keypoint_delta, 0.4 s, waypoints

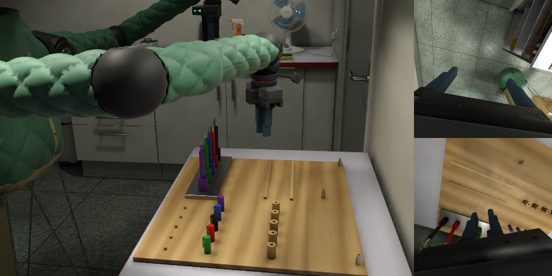R 132 391 1146, -1 100 1, 38 1 -92, 23. L 18 235 1812, 0 100 0, -18 0 -98, 110. Base. Camera 555, -1 34 94, 100 4 0

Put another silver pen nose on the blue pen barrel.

R565528453480500476525499519 L500500500 B500500500
